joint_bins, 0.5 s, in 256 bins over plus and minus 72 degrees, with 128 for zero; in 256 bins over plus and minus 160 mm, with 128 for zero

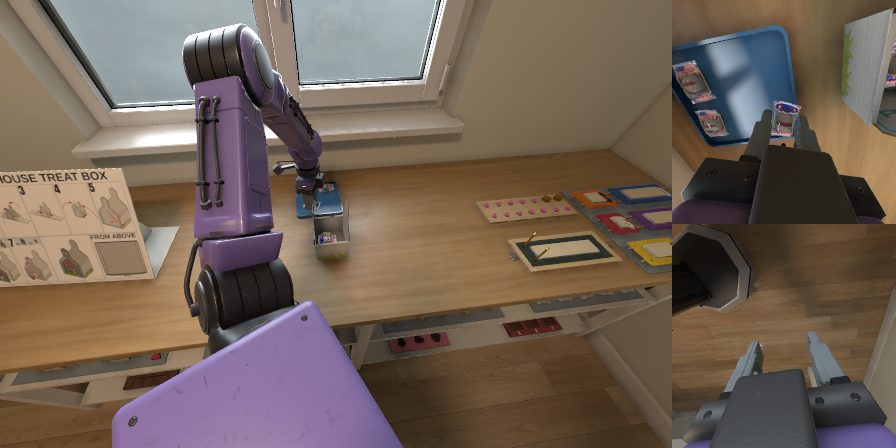R joints 126 76 71 126 -33 -121 21, 390 -285 218, 0 -1 -100, 94 -34 0, 60. L joints 157 40 -42 98 -5 -45 -75, 340 610 55, 0 0 -100, -71 -71 0, 32. Torso joints 669. Base. Head 58 49. Camera 92 67 622, 35 56 -75, 84 -54 0

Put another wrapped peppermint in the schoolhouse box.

128 128 128 128 128 128 128 162 137 99 130 158 142 133 157 0 128 128 128 128 128 128
